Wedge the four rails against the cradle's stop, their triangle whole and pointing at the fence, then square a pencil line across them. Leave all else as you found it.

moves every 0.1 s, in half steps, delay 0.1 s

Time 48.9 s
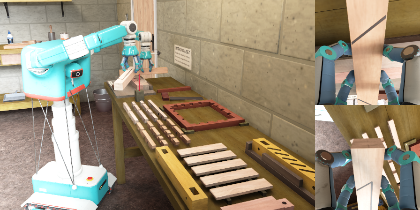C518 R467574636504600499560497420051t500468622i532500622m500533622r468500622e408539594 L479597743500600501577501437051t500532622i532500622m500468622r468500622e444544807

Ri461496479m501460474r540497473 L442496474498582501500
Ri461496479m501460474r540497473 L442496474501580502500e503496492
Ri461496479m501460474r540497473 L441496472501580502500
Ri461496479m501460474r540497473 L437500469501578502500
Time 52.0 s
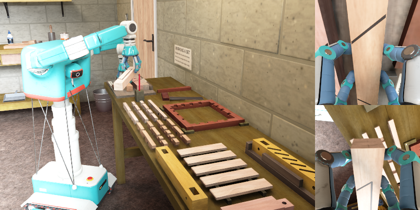C518 R467574636504600500560497420051t500468622i532500622m500533622r468500622e409539594 L445614730501600500453500412053t500533622i533500623m500467623r467500622e447552803

Ri461496479m501460474r540497472 L493498508503500492500t500503500i503500500m500496500r496500500
Ri461496479m501460474r540497472 L492496506507500481500t500505500i505500500m500493500r493500500
Ri461496479m501460474r540497472 L492490502512500468500t500505501i505500500m500493501r493500501
Ri461496479m501460474r540497472 L493486499515500460500t500503501i503500500m500496501r496500501
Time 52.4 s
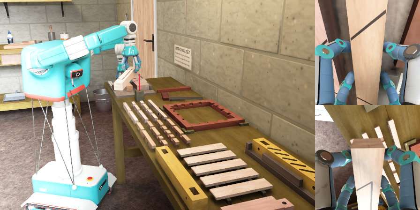C518 R467574636504600499560497420051t500468622i532500622m500533622r468500622e409539594 L445614731507600502453505412062t500538622i538500623m500463623r463500622e448552802

Ri461496479m501460474r540497472 L497486499515500460500
Ri461496479m501460474r540497472 L506488504511500466500
Ri461496479m501460474r540497472 L518492510505500482500m500501500r501500500
Ri461496479m501460474r540497472 L526496514502498495500
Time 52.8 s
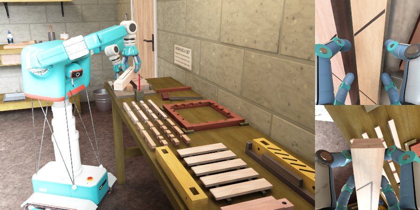C518 R467573636504600499560497420051t500468622i532500622m500533622r468500622e409539594 L445612731532594511457525413069t500541623i541500623m500458623r458500623e451549793

Ri461496479m501460474r540497472 L527498516
Ri461496479m501460474r540497472 L521496512
Ri461496479m501460474r540497472 L510496507
Ri461496479m501460474r540497472
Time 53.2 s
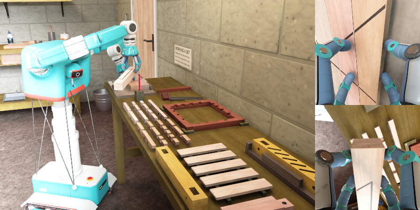C518 R467574636504600500560497420051t500468622i532500622m500533622r468500622e409539594 L451611734536592513459528413069t500541623i541500623m500459623r459500623e450549797

Ri461496479m501460474r540497472 L496494500
Ri461496479m501460474r540497472 L490492498
Ri461496479m501460474r540497472 L490494498t500498499r502500499
Ri461496479m501460474r540497472 L493496499r501500500
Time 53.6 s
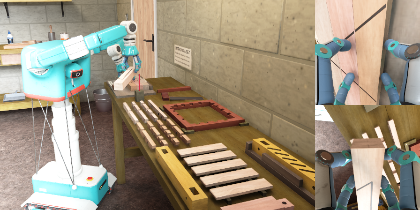C518 R467574636504600499560497420051t500468622i532500622m500533622r468500622e408539594 L451611734536592513459528413069t500541623i541500623m500459623r459500623e450548796

Ri461496479m501460474r540497472
Ri461496479m501460474r540497472 Lt500501500r499500500
R496494502i461496479m501460474r540497472 L498494501
R495492509498508501500i461496479m501460474r540497472 L497484499498502505500
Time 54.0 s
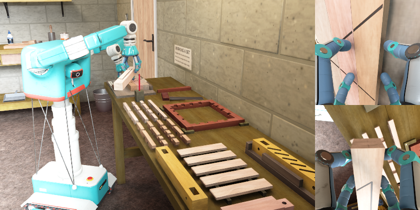C518 R467574636504600500560497420051t500468622i532500622m500533622r468500622e409539594 L450611734537592513459528413068t500540623i541500623m500459623r460500623e450548796

R494488516498520501500i461496479m501460474r540497472 L498472501496500511500
R495484527500532500500i461496479m501460474r540497472 L505458506490488518500e482476528
R493484532500544500500i461496479m501460474r540497472 L518450511485476520500e476474538
R492484535500560500500i461496479m501460474r540497472 L538458520483456515500e475484542
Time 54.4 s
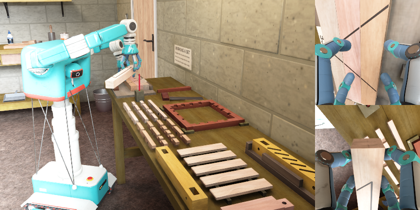C518 R466572639503600500549498413051t500468622i532500622m500533622r468500622e409538596 L450606734529595511460522411068t500541623i541500623m500459623r459500623e448545800

R494488534500572500500i461496479m501460474r540497472 L555474529482438508500e478498539
R496492530501578502500i461496479m501460474r540497472 L566480533482428504500e480498533
R495494527501580502500i461496479m501460474r540496472 L569480534483422506500
R494494525501582502500i461496479m501460474r540496472 L569480534485422505500
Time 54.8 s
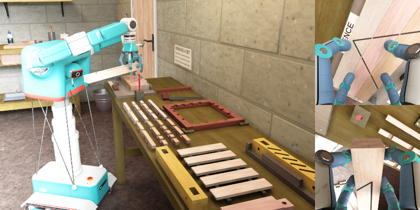C518 R465570647502600500492501400051t500468622i532500622m500533622r468500622e411535600 L463599740517598507507506400068t500541623i541500623m500459623r459500623e442543808

R496494524499580503500i461496479m501460474r540496472 L567480535485422507500
R497494523500580504500i461496479m501460474r540496472 L568480537487422506500
R496494524500582504500i461496479m501460474r540496472 L568480537490422507500
R496496524500582504500i461496479m501460474r540496472 L566480533493424508500
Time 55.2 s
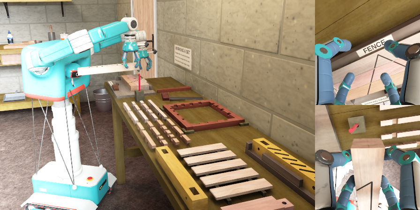C518 R465570652500600501436501423051t500468622i532500622m500533622r468500622e412533604 L479595748508600504562498421068t500541623i541500623m500459623r459500623e441543811

R496496524500582504500i461496479m501460474r540496472 L563482531493430508500
R495496527500582504500i461496479m501460474r540496472 L552484527495440504500
R492496535500580504500i461496479m501460474r540496472 L541488521497452503500
R485494553500578504500i461496479m501460474r540496472 L528490513497466503500
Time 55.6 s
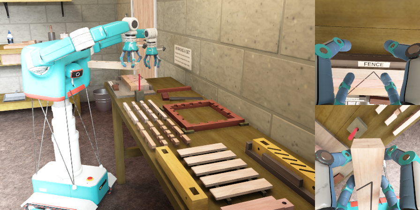C518 R464570657498600501406499467051t500468622i532500622m500533622r468500622e413531608 L490592754502600502590499457068t500541623i541500623m500459623r459500623e442544809

R479498574500572504500i461496479m501460474r540496472 L518492510499478503500
R475524584501556502500i461496479m501460474r540496472e509492542
R474554582501542502500i461496479m501460474r540496472e513508538 L499496503500498500500
R480582562502534504500i461496479m501460475r540496473
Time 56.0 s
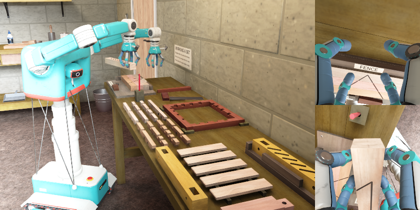C518 R460575674497600502402497522051t500468622i532500622m500533622r468500622e414529616 L495591756499600501597501474068t500541623i541500623m500459623r459500623e444544807

R488596541502530504500i461496479m501460475r540496473
R494588525501524502500i461496479m501460475r540496473
R495568518503518501500i461496479m501460474r540496472
R495546513503512501500i461496479m501460474r540496472
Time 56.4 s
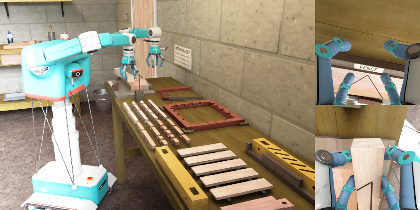C518 R458592682496600501409495541051t500468622i532500622m500533622r468500622e418536621 L495591756499600501597501474068t500541623i541500623m500459623r459500623e444544807

R495528509503508501500i461496479m501460475r540496473
R497510503i461496479m501460475r540496473
Ri461496479m501460475r540496473
Ri461496479m501460475r540496473
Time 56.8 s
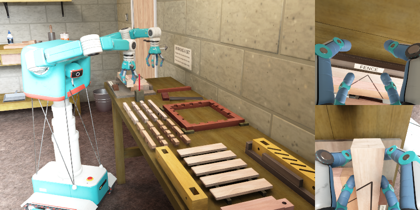C518 R457600684496600502412495547051t500468622i532500622m500533622r468500622e420540622 L495591756499600501597501474068t500541623i541500623m500459623r459500623e444544807

Ri461496479m501460475r540496473
R498496501504500500500i461496479m501460475r540496473
R497506503i461496479m501460475r540496473
R495516504504502500500i461496479m501460475r540496473
R498526505i461496479m501460475r540496473
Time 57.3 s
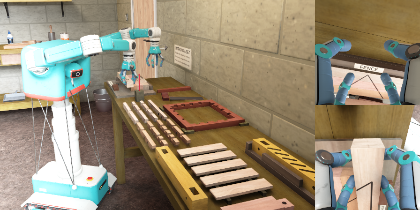C518 R457601684496600503412495547051t500468622i532500622m500533622r468500622e420541622 L495591756499600501597501474068t500541623i541500623m500459623r459500623e444544807

R503530505504500500500i461496479m501460475r540496473
R503528505i461496479m501460475r540496473
R501524502i461496479m501460474r540496472
R499520503503502501500i461496479m501460474r540496472
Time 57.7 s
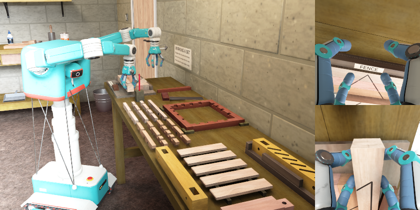C518 R457608685496600504412494547051t500468622i532500622m500533622r468500622e421545622 L495591756499600501597501474068t500541623i541500623m500459623r459500623e444544807

R498516501i461496479m501460475r540496473
R500508500t500526490i461496479m501460475r540496473
Rt500525490i461496479m501460475r540496473
Rt500527489i461496479m501460475r540496473
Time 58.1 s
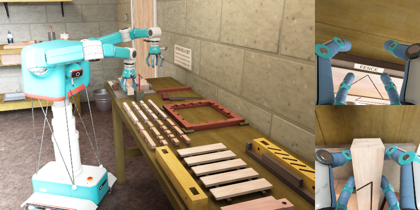C518 R457613685495600505412494547051t500468622i532500622m500533622r468500622e421547623 L495591756499600501597501474068t500541623i541500623m500459623r459500623e444544807

Ri461496479m501460475r540496473
R498496501500502500500t500521492i469498486m501468483r533498482
R499496503t500507498i488499497m500488496r512499496
Rt500499500i501500500m500501500r499500500
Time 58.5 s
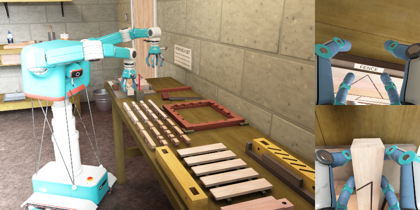C518 R457613685496600504412495547052t500468622i532500622m500533622r468500622e421547623 L495591756499600501597501474068t500541623i541500623m500459623r459500623e444544807

R499494503t500498500i501500500m500501500r498500500
R499492503t500497500i502500500m500502500r497500500
R498482501t500496500i503500500m500503500r497500500
R497470497504500498500t500494500i506500500m500505500r494500500
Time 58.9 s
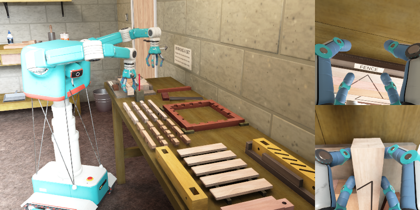C518 R457613686495600504412494548057t500465622i535500623m500536623r465500623e421547623 L495591756499600501597501474068t500541623i541500623m500459623r459500623e444544807

R490462483514500502500t500494501i506500500m500505500
R479464468527500505500t500497501i504500500
R467480453539498508500i501500500m500501500
R462500451546498510500
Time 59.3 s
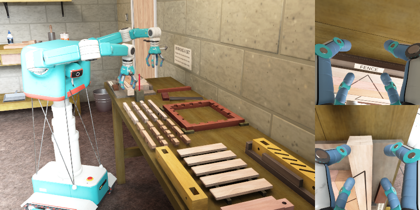C518 R455605681494598518412486546069t500459623i541500623m500541623r460500623e419545614 L495591756499600501597501474068t500541623i541500623m500459623r459500623e444544807

R473516475532498507500
R487522506
R490514531
R488504541
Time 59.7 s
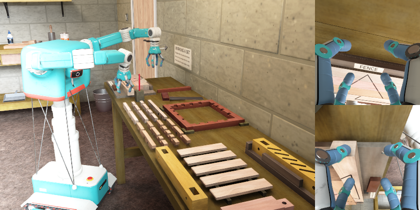C518 R450608677489593536413474541069t500459623i541500623m500541623r460500623e414553599 L495591756499600501597501474068t500541623i541500623m500459623r459500623e444544807

R486498551
R485498558
R485498558
R486496555
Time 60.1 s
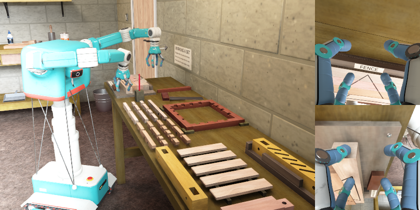C518 R447609689489593536413474541069t500459623i541500623m500541623r460500623e417552606 L495591756499600501597501474068t500541623i541500623m500459623r459500623e444544807

R490496544
R493496532
R493496523
R495496518
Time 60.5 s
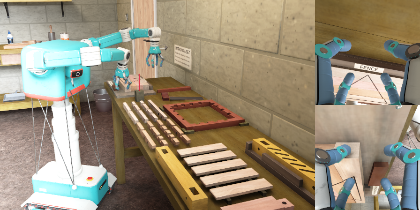C518 R445609697489593536413474541069t500459623i541500623m500541623r460500623e420552613 L495591756499600501597501474068t500541623i541500623m500459623r459500623e444544807

R497496512
R499496507t500502499
R503494501
R507492492t500504499
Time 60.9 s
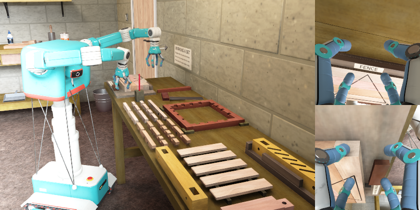C518 R445609699489593535413474542070t500457623i541500623m500541623r460500623e420552615 L495591756499600501597501474068t500541623i541500623m500459623r459500623e444544807

Rt500503500
hold
Rt500499500
Rt500499500
R499494498499500498500t500504500i496500500m500496500r504500500
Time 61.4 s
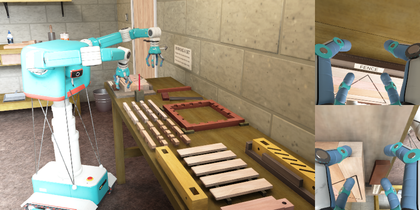C518 R446608698489593536413474541067t500460623i541500623m500541623r460500623e420552614 L495591756499600501597501474068t500541623i541500623m500459623r459500623e444544807

R499482498491500495500t500511500i488500500m500488500r512500500
R500468496484500494500t500506500i494500500m500494500r506500500
R498452481476494491500t500508498i487500497m500487497r513500497
R498438461475486489500t500502500i498500500m500497500r502500500
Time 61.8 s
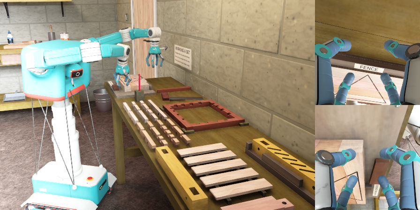C518 R446604697492596528412480543052t500468623i533500623m500533623r467500623e420548616 L495591756499600501597501474068t500541623i541500623m500459623r459500623e444544807

R498430433483472488500t500505499i492500498m500492498r507500498
R496430409491460489500t500516494i478500491m500477491r522500491
R496432396494456492500t500501500i497500500m500497500r503500500
R497432393495454494500t500510497i485500495m500485495r515500495
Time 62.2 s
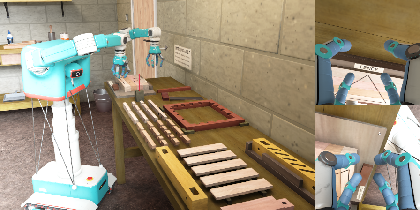C518 R446589681496599516403493522025t500479619i518500618m500518618r482500618e416537610 L495591756499600501597501474068t500541623i541500623m500459623r459500623e444544807

R501438392494450492500t500492504i512500505m500512505r488500505
R507448387494448492500m500511504
R514460383492446493500
R522470380490444493500
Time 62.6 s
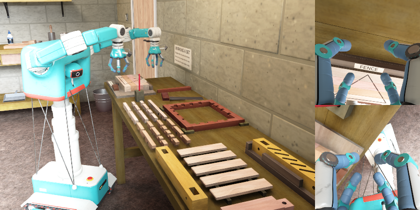C518 R448577656498599511401500485038t500473623i525500622m500525622r475500622e407534594 L495591756499600501597501474068t500541623i541500623m500459623r459500623e444544807

R528480384491444495500
R530490389492446497500
R528496403494452496500
R523498421494462496500
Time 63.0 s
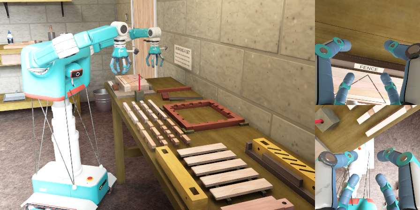C518 R454574631499600504415501448043t500471623i528500623m500528623r472500623e400536584 L495591756499600501597501474068t500541623i541500623m500459623r459500623e444544807

R517498446495472498500
R509498467497482499500
R504498485497492499500
hold
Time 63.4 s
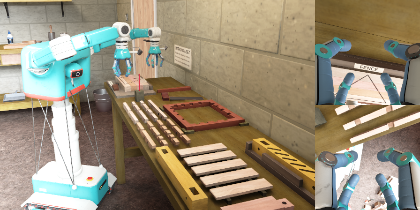C518 R458575620500600502426501433043t500471623i529500623m500528623r472500623e398538581 L495591756499600501597501474068t500541623i541500623m500459623r459500623e444544807

hold
hold
B500500499
B503500491
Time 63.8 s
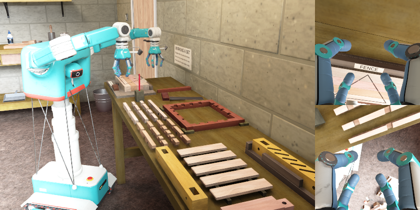C518 R458574620500600501426501433043t500471623i529500623m500528623r472500623e398538581 L495591756499600501597501474068t500541623i541500623m500459623r459500623e444544807

B507500475
R499498498 L501498497 B511499457
R497498495 B514498445
L502498495 B516496441
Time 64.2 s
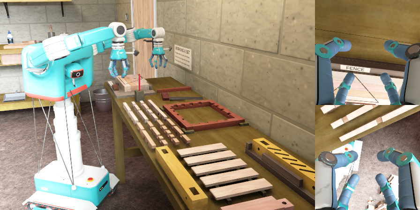C518 R453574610501600501420501440043t500471623i529500623m500528623r472500623e392538578 L503591742500600501594501465068t500541623i541500623m500459623r459500623e454544800

B517494442
B516491451
B514489467
L498498505 B510487483
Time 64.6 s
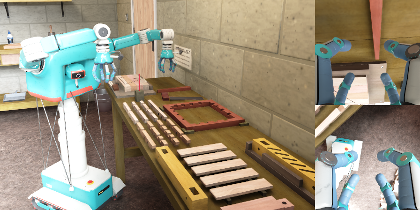C518 R440574591501600501410501456043t500471623i529500623m500528623r472500623e372538571 L514591711500600501585501448068t500541623i541500623m500459623r459500623e479544774

R500496504 L499496507 B506485500
R499496507
hold
hold
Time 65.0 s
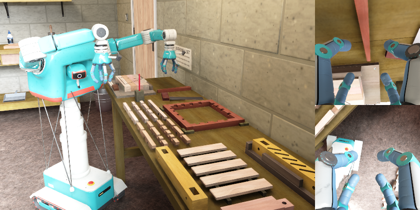C518 R439575587501600501409501460043t500471623i529500623m500528623r472500623e370538570 L518591705500600501584501445068t500541623i541500623m500459623r459500623e485544769

hold
hold
L498498501
hold
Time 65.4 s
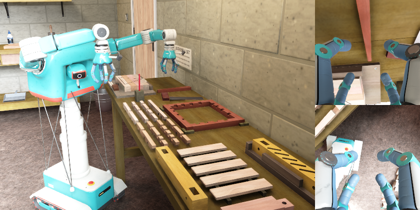C518 R439574588501600501409501459043t500471623i529500623m500528623r472500623e370538570 L517591705500600501584501445068t500541623i541500623m500459623r459500623e484544769

hold
L498498501500498500500i499500500m500501499r501500500 B500500500
L503500503500492500500t500497500i495500500m500506499r505500500
L506504504500482500500t500486498i480500496m500520496r520500496
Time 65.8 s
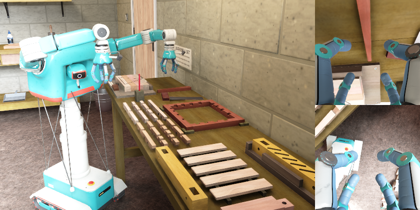C518 R440575588501600501409501459043t500471623i529500623m500528623r472500623e371538570 L517591705500600501584501446067t500541623i540500623m500460623r459500623e484544769

L512506508499468498500t500495499i493500499m500507499r507500499
L518510510499456498500t500501501i503500501m500496501r497500501
L525516511499442498500i509500502
L529522511501430497500
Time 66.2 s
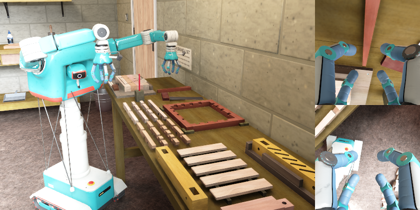C518 R439575588501600501409501459043t500471623i529500623m500528623r472500623e371538570 L521594707500600501596500471056t500536623i533500623m500467622r466500623e485545770

L533522514501424497500
L533522514499422498500
L533524514499420498500
L534524515499420498500
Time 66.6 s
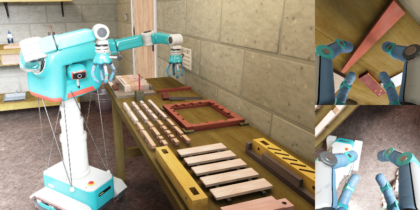C518 R439575588501600501409501459043t500471623i529500623m500528623r472500623e371538570 L528599709501600501596499528062t500537623i537500623m500462623r463500623e485547768

L533522514499422498500
L530520513499426498500
L525518511499436498500
L520514510498450496500
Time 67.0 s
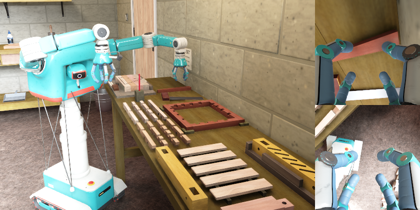C518 R439575588501600501409501459043t500471623i529500623m500528623r472500623e371538570 L535605712501600502566498575062t500537623i537500623m500462623r462500623e486550766

L512508508499464498500
L507504506500478500500
L503500501500490500500
hold
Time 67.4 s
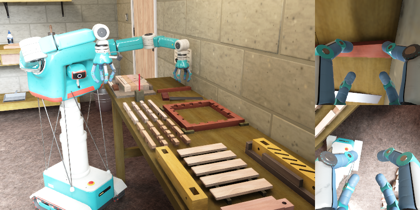C518 R439575588501600501409501459043t500471623i529500623m500528623r472500623e370538570 L538607714502600502546497589062t500537623i537500623m500462623r462500623e486551765

L498496501
hold
L498500501
L502510499499500498500
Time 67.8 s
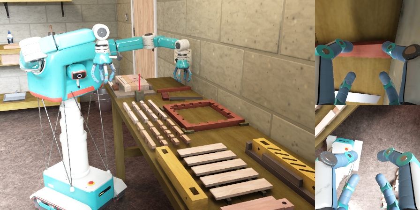C518 R439575588501600501409501459043t500471623i529500623m500528623r472500623e370538570 L538607713502600502545497589062t500537623i537500623m500462623r462500623e486551765

L507524497
L507542497
L504552498500502500500
L503544501
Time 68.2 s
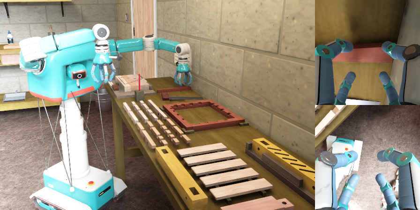C518 R439575588501600501409501459043t500471623i529500623m500528623r472500623e371538570 L540615713503600502546497589062t500537623i537500623m500462623r462500623e487554764

L500532500
L498516501
hold
hold
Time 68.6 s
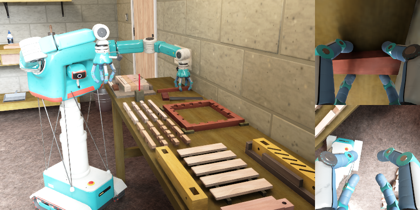C518 R439575588501600501409501459043t500471623i529500623m500528623r472500623e370538570 L540621713502600502546497589062t500537623i537500623m500462623r462500623e487558763

hold
hold
hold
L500494500
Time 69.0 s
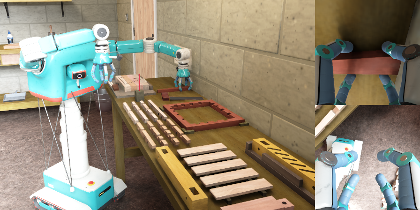C518 R439575588501600501409501459043t500471623i529500623m500528623r472500623e370538570 L540621713503600502546497589062t500537623i537500623m500462623r462500623e487558763

hold
hold
hold
Lt500491500i492500500m500508500r509500500
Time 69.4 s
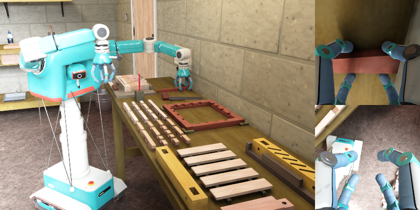C518 R439575588501600501409501459043t500471623i529500623m500528623r472500623e370538570 L540621713503600501546497589062t500537623i537500623m500462623r462500623e487558763

Lt500487500i488500500m500512500r512500500
Lt500487500i488500500m500512500r513500500
Lt500498499i494500500m500506500r502500499
Lt500487494i485500494m500515494r519500492
